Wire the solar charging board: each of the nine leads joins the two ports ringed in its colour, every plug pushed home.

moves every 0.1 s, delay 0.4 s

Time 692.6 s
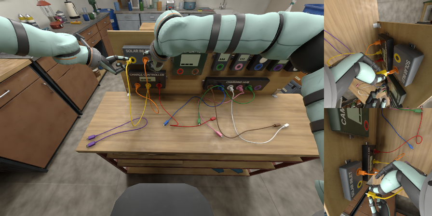C550 R480555355432516571522597500012t513522605i513557605m505536563e571522299 L461561361581500559500400499000t513471604i514453605m505463553e401502274 E500542

hold
R501499499
hold
L500498499
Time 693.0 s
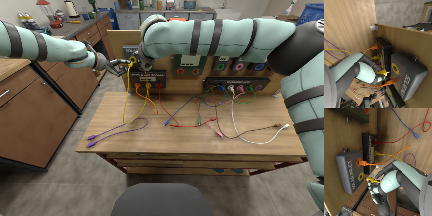C550 R471555357431513571517598499012t513522605i513557605m505536563e564524300 L460566366581500559501400499000t513471604i514453605m505463553e403506279 E500542

hold
hold
hold
R502498499 L502498498t504474488
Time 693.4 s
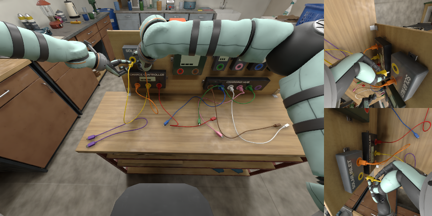C550 R471555357431513571517598499012t513522605i513557605m505536563e564524301 L460567366581500559501400499000t513471604i514453605m505463553e403506279 E500542

R503498499 L503498498
hold
R502499498
hold
hold
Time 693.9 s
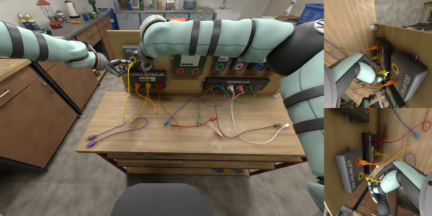C550 R471555357431513571517598499012t513522605i513557605m505536563e564524301 L460566366581500559501400499000t513471604i514453605m505463553e403506279 E500542

R499501504 L501499504498498500500
R497504509 L500499508496496500500
R496507511 L501499508
R497508510 L501498506499499500500
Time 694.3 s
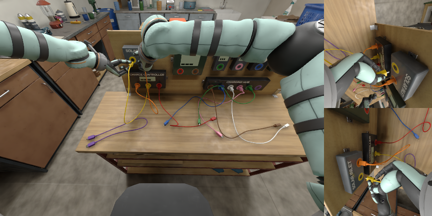C550 R472555357431512571517598499012t513522605i513557605m505536563e564524301 L461566366581500559501400499001t513471604i514453605m505463553e403506279 E500542

R498509507 L501498504
R499510504 L501498503
R500512501 L501498504
R500512499 L501497504
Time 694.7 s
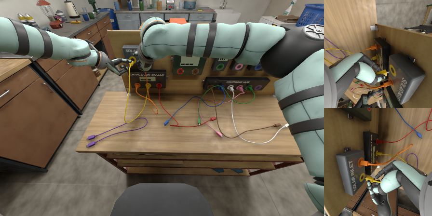C550 R470558361431513571517598499012t513522605i513557605m505536563e562527302 L460567369579502562501400502001t513471604i514453605m505463553e406506281 E500542

R501507498 L501497503500500500500
R502502499
hold
R501499500 L502498502
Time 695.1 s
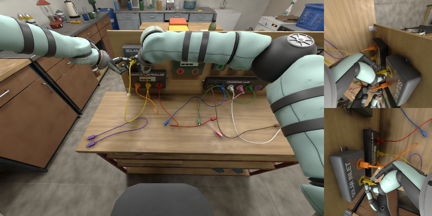C550 R469563363431513571517598499012t513522605i513557605m505536563e560530303 L461567372578502562500400503000t513471604i514453605m505463553e408506282 E500542

hold
hold
hold
hold
